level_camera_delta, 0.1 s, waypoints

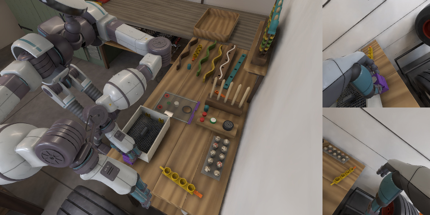R -116 596 171, -1 100 0, 90 1 -44, 119, tips 21 -14 152, 30 130 154, 6 130 155. L -171 808 376, 2 100 2, -90 1 43, 35, tips 21 -31 153, 34 -86 154, 8 -86 154. Base. Camera 880, -1 78 63, 100 2 0

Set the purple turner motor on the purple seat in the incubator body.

R500500500500500499500t500500500i500500500m500500500 L500523500501500500486t505462486i498520494m499518494 B500500500
